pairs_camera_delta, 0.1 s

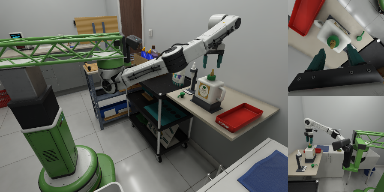R 392 -177 850, 9 85 52, -98 -2 20, 64. Base. Camera 553, -3 -86 -51

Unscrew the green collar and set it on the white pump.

position x=+12 y=+30 z=+8 rotation rx=+0.2 ry=+11.5 rz=+10.8 | base forward=+0 left=+0 turn_left=+0.0
